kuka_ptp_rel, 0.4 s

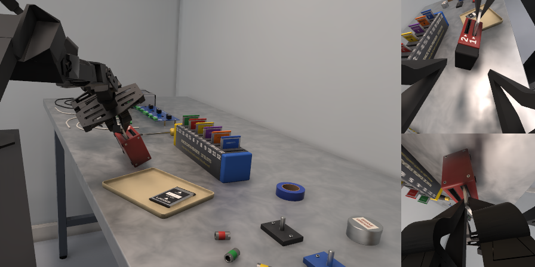R joints 63 46 52 -10 36 -27, 395 145 98, 42 59 -69, -88 6 -47, 4. L joints 3 4 131 78 53 22, 406 289 93, 26 -80 -54, -89 3 -46, 66. Camera 158 -710 326, 45 85 -25, 89 -45 6

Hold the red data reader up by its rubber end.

R: GRIP(0.0)
L: PTP_REL {A1 3.58, A2 6.08, A3 -4.12, A4 2.27, A5 -2.80, A6 -0.18}
